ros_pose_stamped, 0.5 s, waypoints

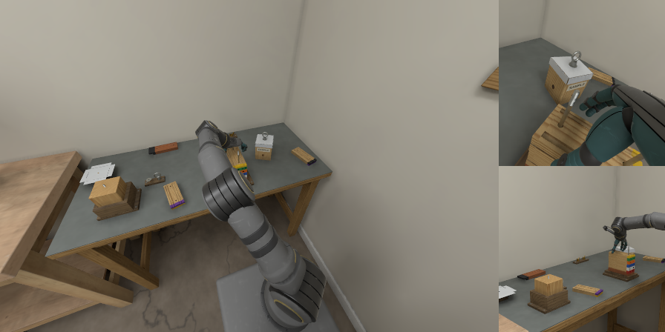R 615 -7 146, 36 -1 -93, -2 -100 0, 72, tips 13 -3 104, 18 81 105, 4 82 105. Base. Camera 18 131 631, 68 -24 -69, -34 -94 0
pose: {position: {x: 0.6149, y: -0.0069, z: 0.1459}, orientation: {x: 0.983, y: -0.008, z: 0.186, w: 0.004}}
gripper: {position: 0.0723}
thumb: {thumb_x: 0.0127, thumb_y: -0.0032, thumb_z: 0.1044}
index: {index_x: 0.0178, index_y: 0.0814, index_z: 0.1054}
middle: {middle_x: 0.0035, middle_y: 0.0819, middle_z: 0.1052}
base: {forward: 0.0000, left: 0.0000, turn_left: 0.000}

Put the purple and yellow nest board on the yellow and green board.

pose: {position: {x: 0.5847, y: 0.0758, z: 0.1771}, orientation: {x: 0.974, y: 0.025, z: 0.223, w: -0.007}}
thumb: {thumb_x: 0.0127, thumb_y: -0.0041, thumb_z: 0.1045}
index: {index_x: 0.0178, index_y: 0.0815, index_z: 0.1054}
middle: {middle_x: 0.0035, middle_y: 0.0815, middle_z: 0.1052}
base: {forward: 0.0000, left: -0.0001, turn_left: 0.000}
